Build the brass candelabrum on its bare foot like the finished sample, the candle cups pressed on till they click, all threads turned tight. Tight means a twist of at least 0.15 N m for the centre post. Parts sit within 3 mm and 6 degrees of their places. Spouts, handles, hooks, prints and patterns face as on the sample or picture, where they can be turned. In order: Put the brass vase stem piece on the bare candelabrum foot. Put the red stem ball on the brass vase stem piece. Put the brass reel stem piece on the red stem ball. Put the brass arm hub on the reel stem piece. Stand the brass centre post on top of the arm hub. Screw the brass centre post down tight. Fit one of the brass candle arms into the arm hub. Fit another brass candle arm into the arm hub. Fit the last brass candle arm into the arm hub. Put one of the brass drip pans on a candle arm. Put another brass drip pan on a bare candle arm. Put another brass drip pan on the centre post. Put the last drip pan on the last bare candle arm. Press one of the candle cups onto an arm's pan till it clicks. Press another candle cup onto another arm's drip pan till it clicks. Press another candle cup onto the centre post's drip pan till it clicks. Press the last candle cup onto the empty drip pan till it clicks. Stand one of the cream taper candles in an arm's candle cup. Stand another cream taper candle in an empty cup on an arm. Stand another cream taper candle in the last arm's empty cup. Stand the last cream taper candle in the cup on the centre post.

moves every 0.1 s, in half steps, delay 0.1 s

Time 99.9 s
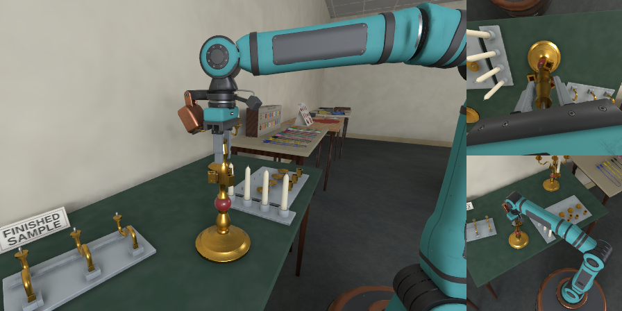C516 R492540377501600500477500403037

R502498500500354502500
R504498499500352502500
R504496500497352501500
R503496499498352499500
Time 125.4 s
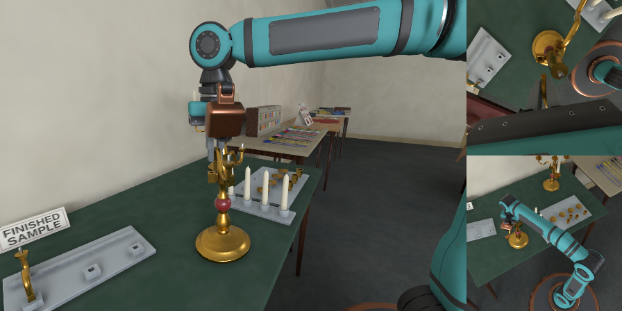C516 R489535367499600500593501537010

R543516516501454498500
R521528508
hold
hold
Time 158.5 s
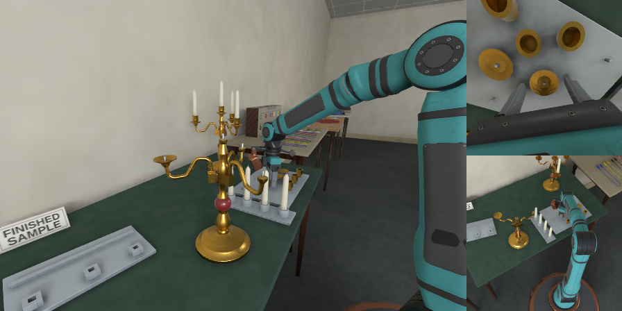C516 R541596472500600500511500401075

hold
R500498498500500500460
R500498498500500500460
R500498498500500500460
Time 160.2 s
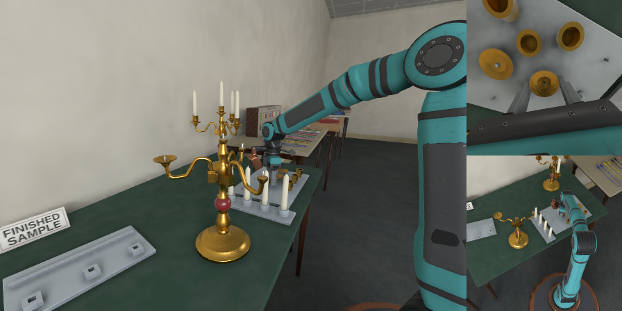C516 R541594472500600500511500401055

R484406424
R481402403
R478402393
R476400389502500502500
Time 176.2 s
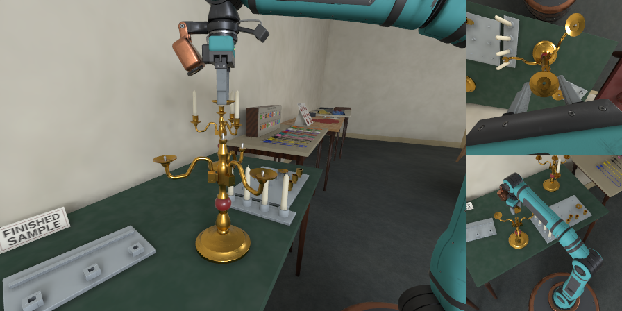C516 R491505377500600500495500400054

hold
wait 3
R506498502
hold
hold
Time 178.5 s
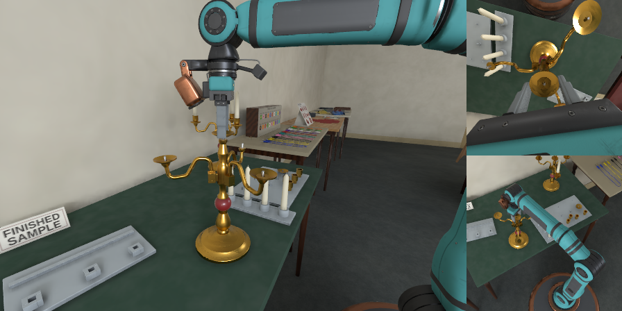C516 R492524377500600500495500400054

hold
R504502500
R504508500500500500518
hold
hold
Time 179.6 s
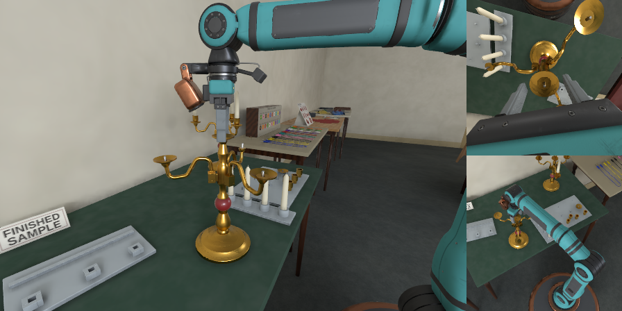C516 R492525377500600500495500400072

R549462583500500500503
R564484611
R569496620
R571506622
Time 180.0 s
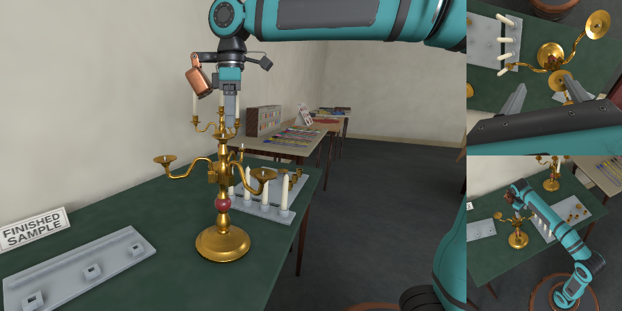C516 R498518388500600499495499400075

R569514622
R569526622
R567536621
R567550616
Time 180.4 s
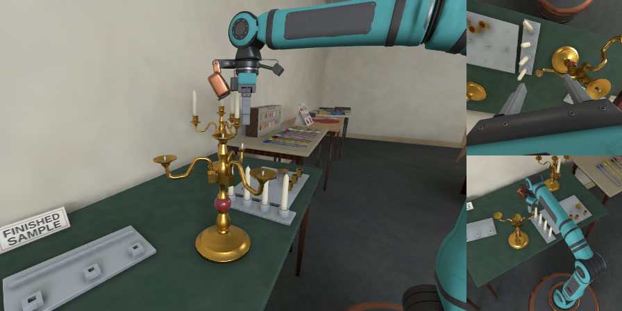C516 R508520408500600499494499400075

R564558613
R562564609
R562568609
R560570607
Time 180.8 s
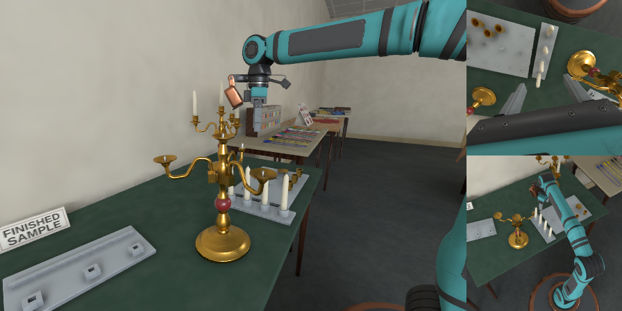C516 R518529427500600499494499400075

R562572607
R560572607
R560570607
R560570607
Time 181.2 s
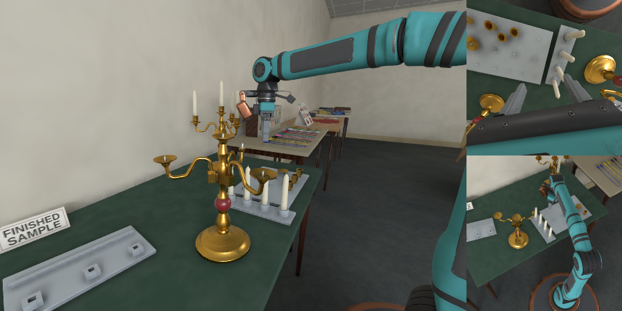C516 R528540444500600499495499400075

R560570607
R560570607
R560570607
R560570607
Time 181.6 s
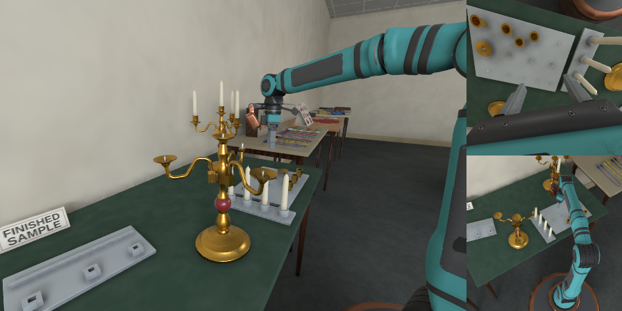C516 R538552462500600499495499400075

R560570605
R560570605
R558570605
R558570605
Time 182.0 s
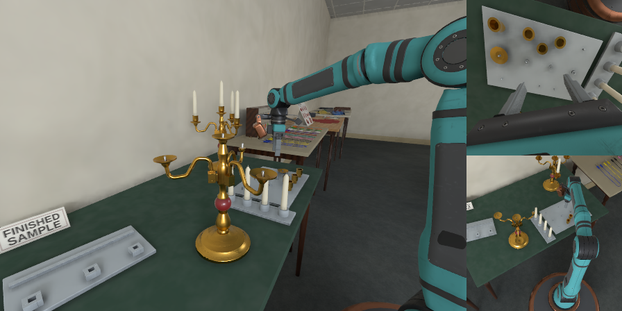C516 R547564479500600499494499400075

R558568605
R560568605
R558566601
R549558587
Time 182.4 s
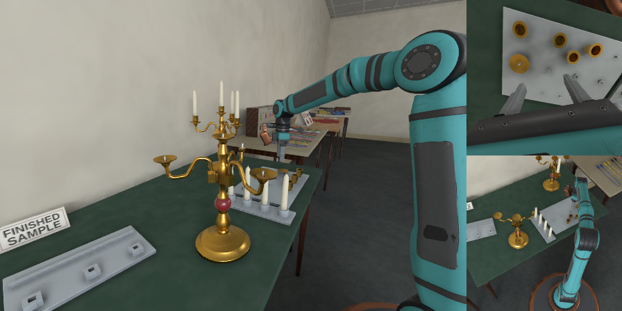C516 R557575497500600499494499400075

R538544570
R524526541
hold
hold
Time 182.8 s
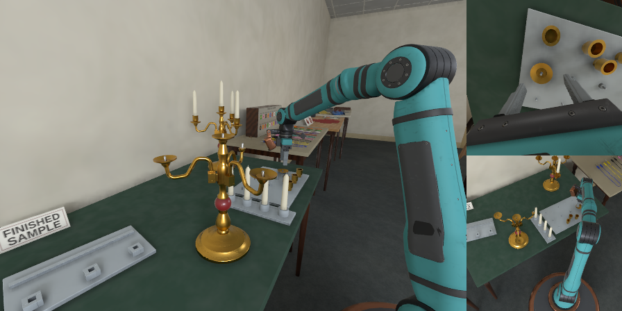C516 R564584510500600499494499400075

hold
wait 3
R496496496
hold
hold
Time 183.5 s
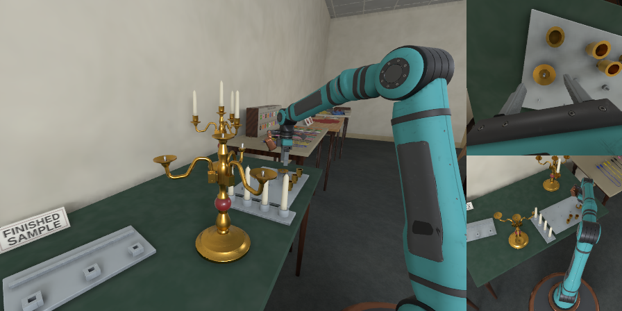C516 R564584510500600500494500400075

hold
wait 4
R500518498
R500538500
R500554500
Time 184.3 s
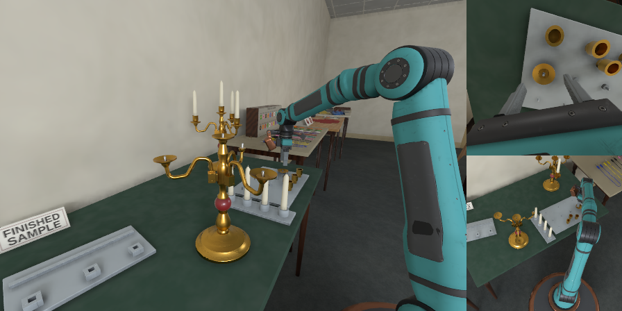C516 R564585510500600500494500400075

R500554500
R500548498
R500536496
R500522498
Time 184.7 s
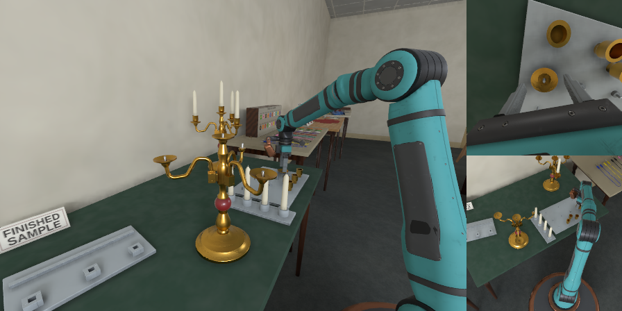C516 R564594511500600500494500400075

hold
hold
hold
R500496498500500500460
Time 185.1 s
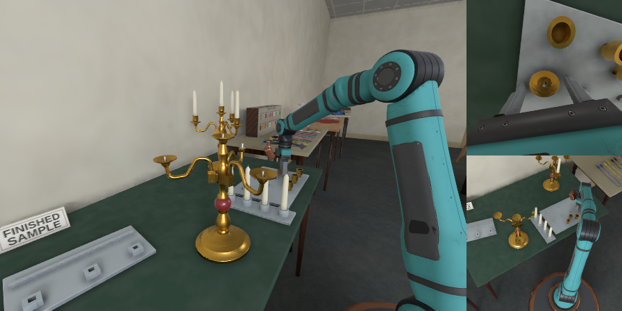C516 R564597511500600500494500400075

R500496498500500500460
R498496498500500500460
R498498496500500500490
R500498496500500500490
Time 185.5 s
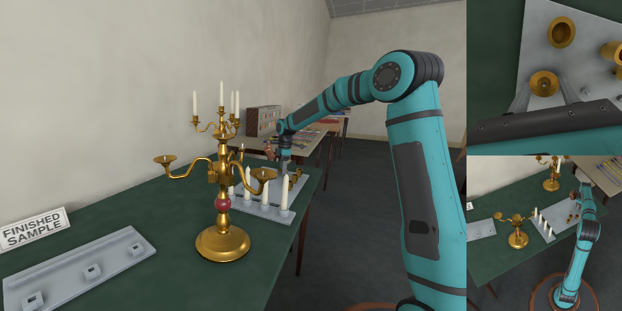C516 R564597511500600500494500400054

R500498498502500500490
hold
hold
hold
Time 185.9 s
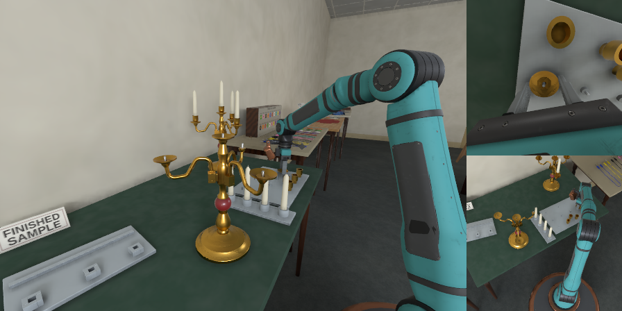C516 R564597511500600500494500400054

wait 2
R500472498
R498446494
R486422473
R471416448498500500500
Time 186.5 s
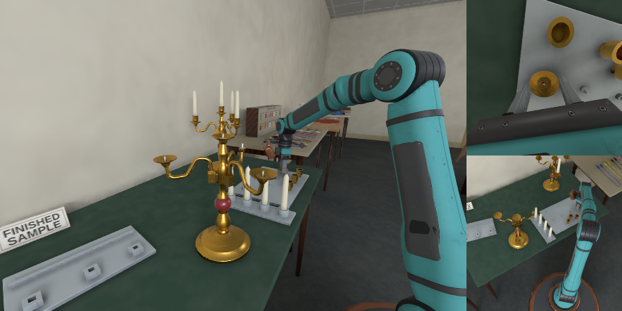C516 R564595511500600500494500400054

R454418420
R445420403
R440420393
R438420389498500502500
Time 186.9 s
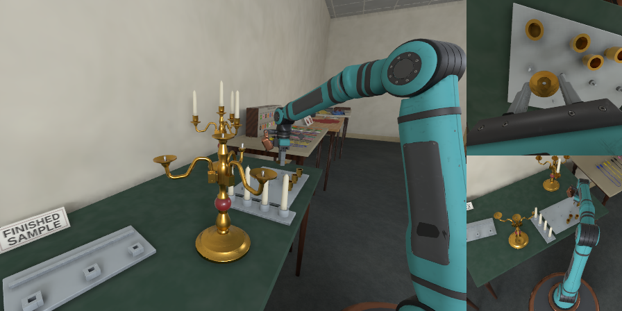C516 R558581500500600500494500400054

R436420389
R436422389
R436422389
R436422387
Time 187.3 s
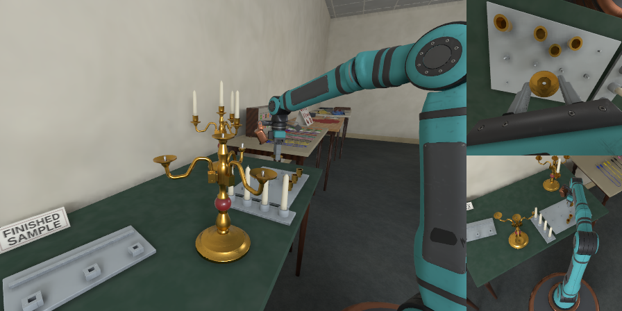C516 R547568483500600499494499400054

R436420389498500502500
R438422389
R438422389
R438422389496502500500
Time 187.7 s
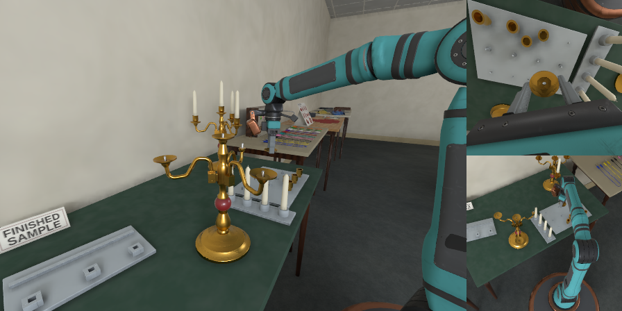C516 R537556465499600499495499400054

R436420389
R436420389
R437420390498500502500
R439422390
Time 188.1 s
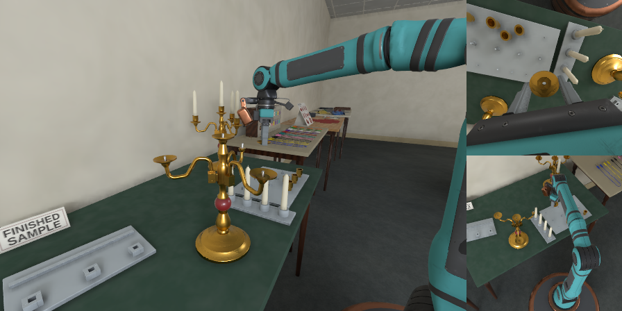C516 R526543447500600498494498400054

R439420390
R437422390
R437422390496500500500
R437424394
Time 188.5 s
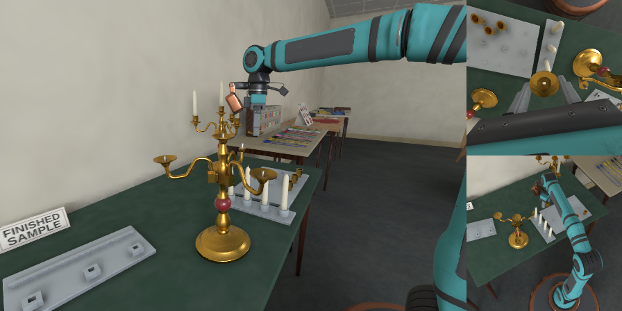C516 R516531429499600498494498400054

R446434407
R457446426498500502500
R473466454
R489482477
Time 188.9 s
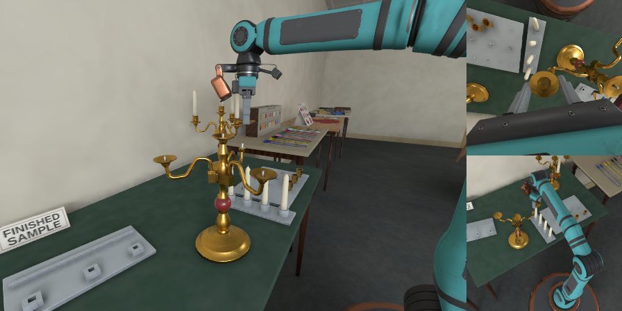C516 R507520413499600496494496400054

hold
hold
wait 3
R504498502
hold
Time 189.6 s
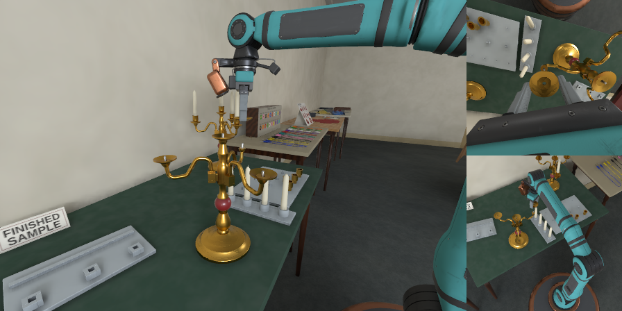C516 R505518410498600496494496400054

hold
hold
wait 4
R502522496
R502548496
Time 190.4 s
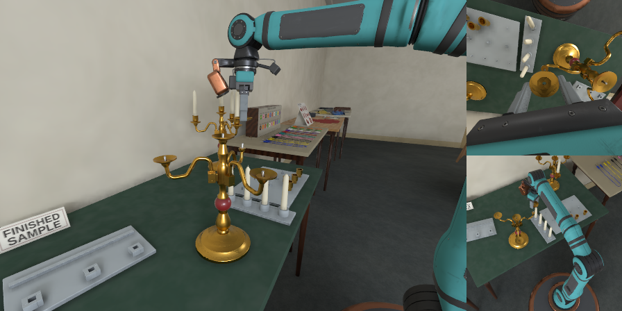C516 R506518411498600496494496400054

R502574494
R500582494498500500500
R502572494
R502556496
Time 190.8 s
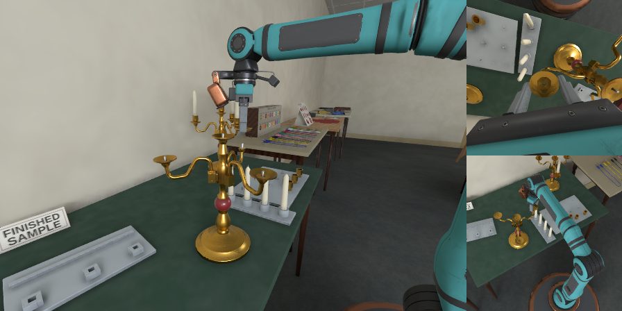C516 R505528410498600496494496400054

R502540498
R502528498
R502518498
hold
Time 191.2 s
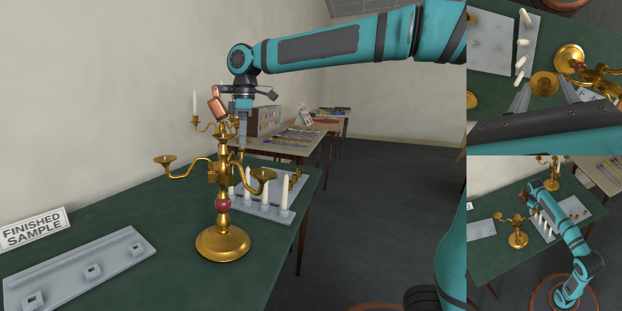C516 R505536410498600495494495400054

hold
hold
R502502500
R502506500500500500518
R502508500
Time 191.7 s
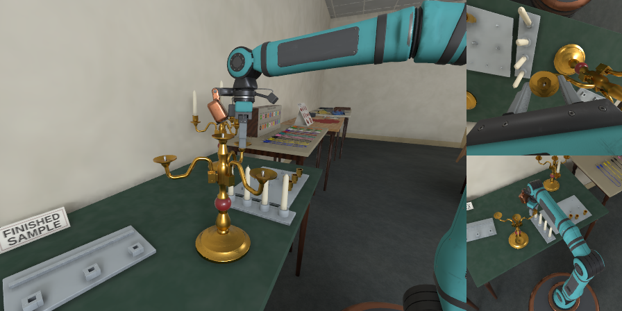C516 R505538410498600495494495400054

hold
hold
hold
hold
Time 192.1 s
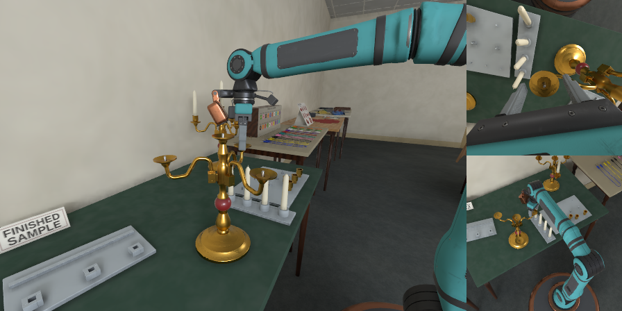C516 R505539410499600495494495400072

R506470504502502500500
R515448513502506500500
R540444538502518500500
R569462563502530500480
R592484584502540500500
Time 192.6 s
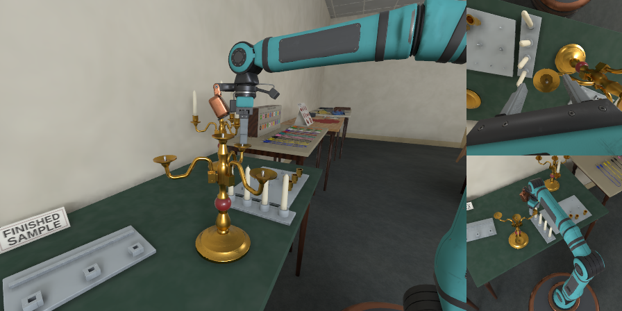C516 R507534412499600496491496401072

R602496591502544500500
R604510592502546498500
R601526591503546497500
R594546586503544497500
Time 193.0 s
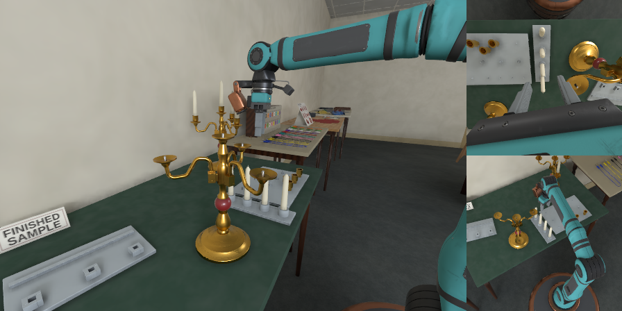C516 R522532426497600497468496405052

R589562580503540497500
R581580572503536496500
R574594566503532498500
R569604561502530499500
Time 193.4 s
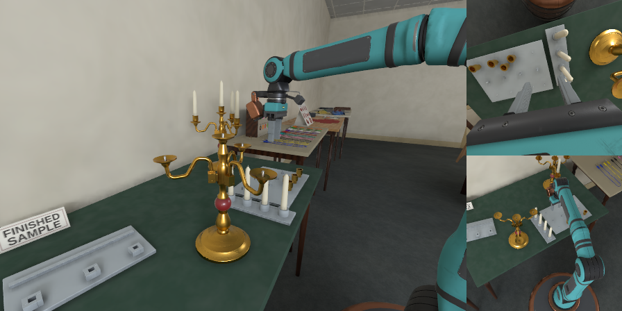C516 R536541439498600498447497415052

R564608558502530499500
R562610556502528499500
R561610556503528497500
R562608554503528497500
